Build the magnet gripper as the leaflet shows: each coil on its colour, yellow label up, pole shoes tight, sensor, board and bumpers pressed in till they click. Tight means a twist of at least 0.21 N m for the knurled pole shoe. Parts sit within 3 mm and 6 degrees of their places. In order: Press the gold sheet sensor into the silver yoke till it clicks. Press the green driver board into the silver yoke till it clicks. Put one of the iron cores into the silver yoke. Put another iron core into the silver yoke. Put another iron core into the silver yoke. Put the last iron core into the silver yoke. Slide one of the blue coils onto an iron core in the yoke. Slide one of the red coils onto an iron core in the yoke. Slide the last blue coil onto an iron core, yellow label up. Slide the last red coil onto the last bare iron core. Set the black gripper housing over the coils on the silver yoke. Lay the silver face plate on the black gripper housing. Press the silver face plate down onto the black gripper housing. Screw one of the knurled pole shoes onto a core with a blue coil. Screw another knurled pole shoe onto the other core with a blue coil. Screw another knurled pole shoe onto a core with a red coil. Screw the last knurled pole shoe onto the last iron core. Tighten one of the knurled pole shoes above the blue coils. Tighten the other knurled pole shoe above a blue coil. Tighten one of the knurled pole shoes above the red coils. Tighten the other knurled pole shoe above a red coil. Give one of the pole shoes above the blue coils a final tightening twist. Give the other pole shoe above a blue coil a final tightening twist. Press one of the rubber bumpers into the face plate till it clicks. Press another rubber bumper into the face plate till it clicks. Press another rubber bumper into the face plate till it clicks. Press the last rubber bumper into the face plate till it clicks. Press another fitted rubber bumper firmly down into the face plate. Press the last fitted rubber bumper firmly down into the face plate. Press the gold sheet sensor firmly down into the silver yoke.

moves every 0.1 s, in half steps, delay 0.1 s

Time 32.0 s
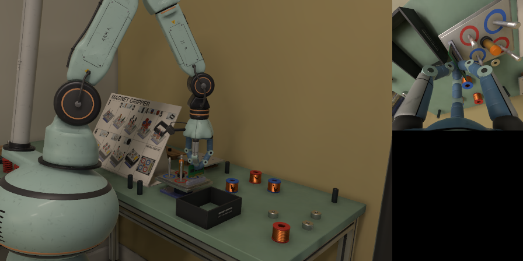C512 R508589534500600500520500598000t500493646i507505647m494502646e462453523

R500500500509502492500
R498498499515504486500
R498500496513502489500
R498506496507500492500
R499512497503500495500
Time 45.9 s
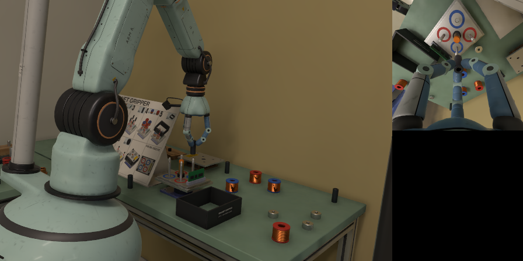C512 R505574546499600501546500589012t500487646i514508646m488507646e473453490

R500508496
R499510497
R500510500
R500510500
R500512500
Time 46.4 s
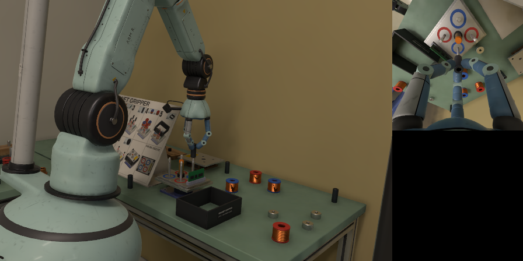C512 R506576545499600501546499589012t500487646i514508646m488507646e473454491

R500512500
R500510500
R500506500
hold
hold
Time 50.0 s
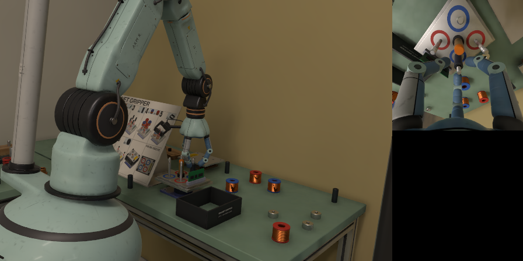C512 R505589545499600502546499589032t500477646i521512647m480512646e478459498

R459446504500494500500
R432466507498488499500
R412486510498484499500
R402496511499480502500
R402498511499478502500
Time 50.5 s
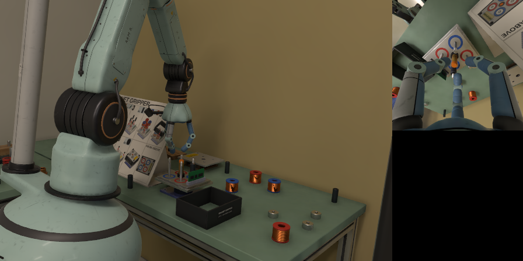C512 R489579547500600502537499593032t500477646i521512646m480512646e469453491

R402502511500476500500
R400508510500474500500
R405518510499476502500
R412534510499478502500
R429552508499480502500
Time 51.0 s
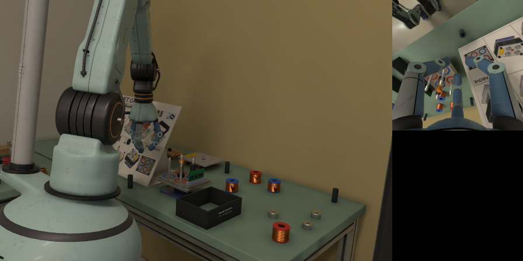C512 R463582549501600501515499599032t500477646i521512646m480512646e462452492

R449564505499484502500
R470564504499490502500
R487552502500494500500
R496526500502496501500
R498508499
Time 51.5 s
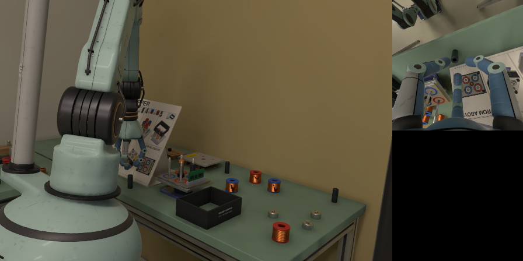C512 R453597551501600500504500600032t500477646i521512646m480512646e458459506

hold
hold
R507508495
R512520491500502500500
R510532494
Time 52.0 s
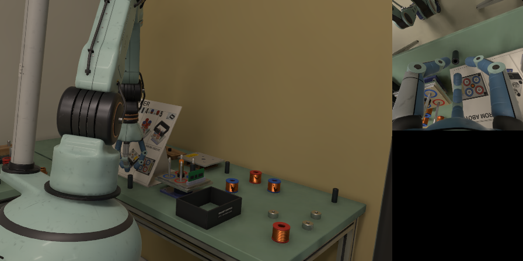C512 R454598550500600500504500600032t500477646i521512646m480512646e459459507

R503536499
R500530500
R500520500
R500510500
hold
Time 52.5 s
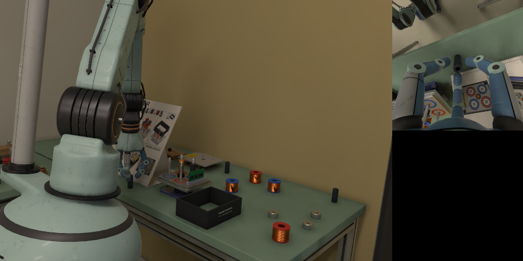C512 R455606549500600500504500600032t500477646i521512646m480512646e460464514

R500500500
hold
Rt500504500i496498500m504498500
hold
Ri496497500
Rt500504500i496497500m504498500
Ri496497500m504498500
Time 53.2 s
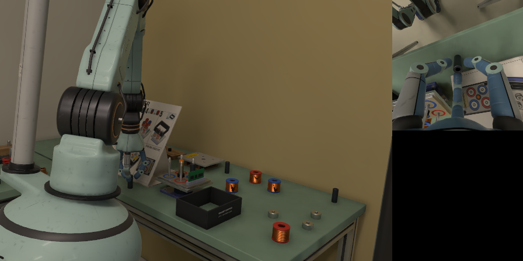C512 R455606549500600500504500600024t500480646i517510647m483510646e460464514

Rt500504500i496498500m504498500
Rt500504500i495498500m504497500
Rt500504501i495498500m504497500
Rt500500501i499499499m501499499
Rt500503498i494496496m506497496
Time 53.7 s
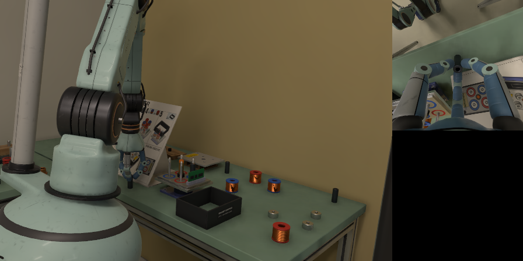C512 R455606549500600500504500600015t500485647i513508648m486508647e460464514

Rt500507495i489494493m511494493
Rt500511494i486492492m514492492
R500496500t500510495i487493493
R500482500
R504464498
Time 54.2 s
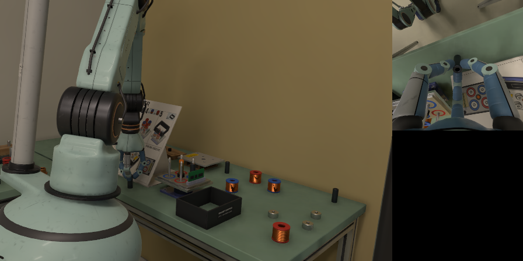C512 R455605549500600500504500600013t500485646i513507646m488507646e460463512

R517454487500498500500
R533448475
R548446463498496499500
R561446457
R570448457500496500500
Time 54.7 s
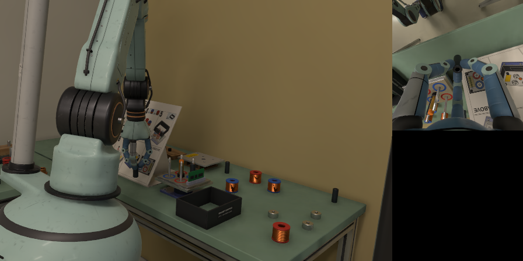C512 R463592543500600500502500600013t500485646i513507646m488507646e463454496

R574448463500494500500
R578446473498494499500
R582446482498494499500
R579452490
R577458498498496499500
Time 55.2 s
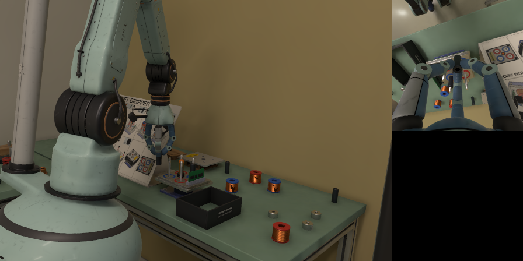C512 R483577535499600501497499600013t500485646i513507646m488507646e465449481

R564476501
R552492502
R528500500499500497500
R509500500
R500500500
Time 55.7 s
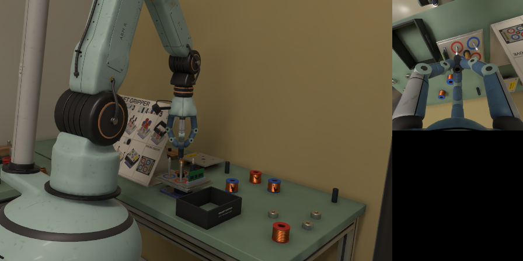C512 R496573535499600500496500600013t500485646i513507646m488507646e467449481

hold
R500502500m512493494
R502504501
R503506502499500502500
R502508501
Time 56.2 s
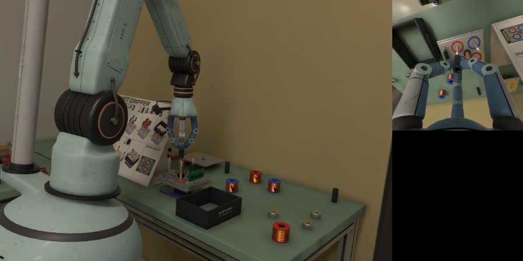C512 R496574536500600500496500600013t500485646i513507646m488507646e467449482

R500510500
R500510500
R500512500
R500512500
R500510500
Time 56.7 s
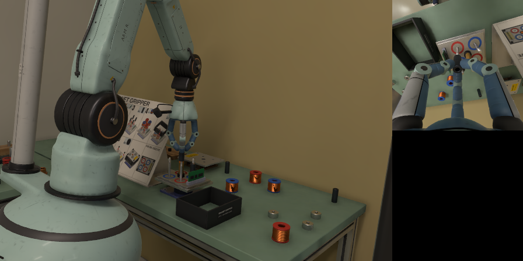C512 R496577536499600500496500600013t500485646i513507646m488507646e469450484

R500510500
R500510500
R500506500
hold
hold
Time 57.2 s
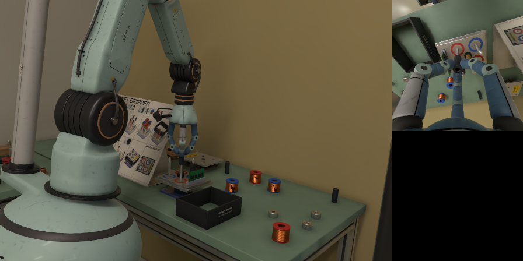C512 R497579536499600500496500600013t500485646i513507646m488507646e469451486

R500520500
R500542500
R500552500
R500552500
R500542500
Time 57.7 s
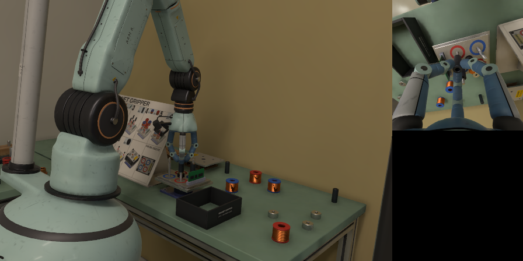C512 R496588536499600500496500600013t500486646i513507646m488507646e474455493

R500528500
hold
hold
hold
R500502500t500508496i491495495m509494495
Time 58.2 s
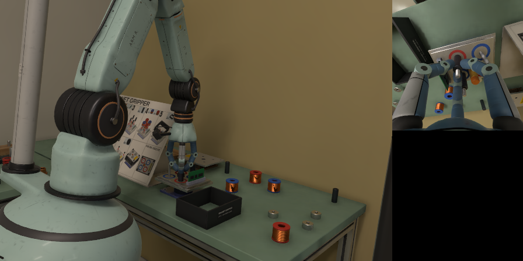C512 R496593536499600500496500600013t500486646i513507646m488507646e475456495

Rt500503499i497498499m503498499
Rt500499500i501501500m499501500
Rt500497500i503502500m497502500
Rt500495500i504502500m496502500
R500500500t500491500i507504500m493504500
Rt500493500
Ri504503500
hold
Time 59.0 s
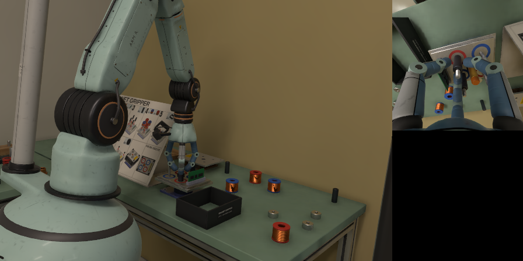C512 R496593536499600500496500600030t500476646i520511646m480512646e475456495

hold
R500494500t500500501
R500472500
R502448504
R515440522
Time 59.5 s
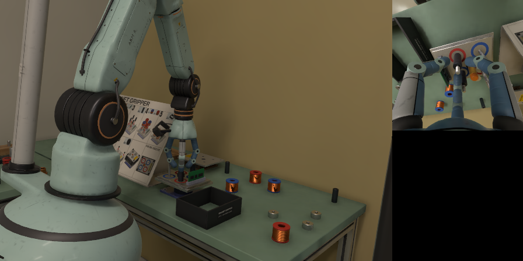C512 R497589536499600500496500600032t500476647i521512646m479512646e474455493

R531448547
R546468572
R556486587498502499500
R560496593500504500500
R559500591500504500500
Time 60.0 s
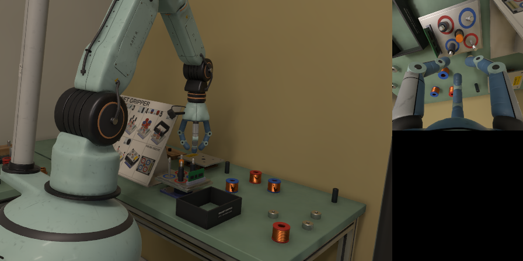C512 R509579556499600499497501600032t500476647i521512646m479512646e477459499

R559500591501504498500
R560500593501504498500
R560502593501504498500
R561504592503504499500
R558512588503504499500
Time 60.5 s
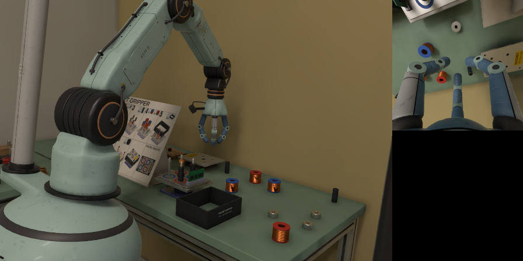C512 R525579581499600499501501600032t500476647i521512646m479512646e487475516

R556524587
R547548575501502498500
R538568558
R523570536504502498500
R511560518504502498500
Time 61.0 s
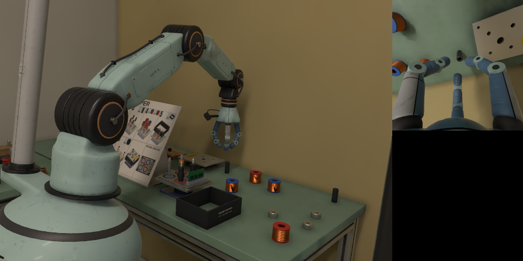C512 R537591598499600498503502600032t500476647i521512646m479512646e495496528

R502534504
R500512500
hold
hold
R505510503
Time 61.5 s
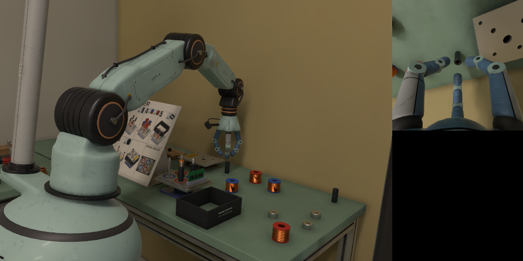C512 R537597599500600500503500600032t500476647i521512646m479512646e496502531

R509522505
R507532504
R501536503
R499530502
R500520500
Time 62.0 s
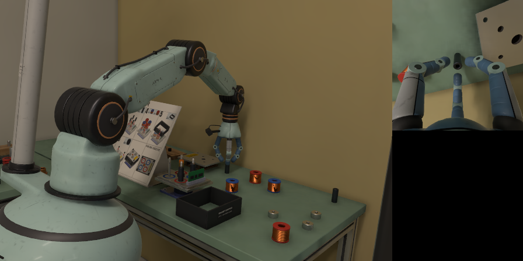C512 R539605600500600500503500600032t500476647i521512646m479512646e497507532

R500512500
hold
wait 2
Rt500505500i496498500m504498500
hold
R500500500500502500500t500506500m504498500
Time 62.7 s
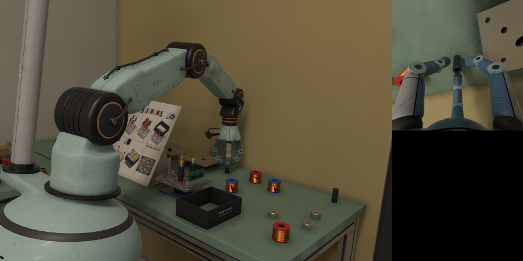C512 R538606600500600500503500600031t500477647i520512646m479512646e497508533

Rt500506500i496498500m504497500
Rt500505500i496498500m504497500
Rt500505500i496498500m504497500
Rt500506500i496498500m504498500
Rt500500499i496497500m500500499
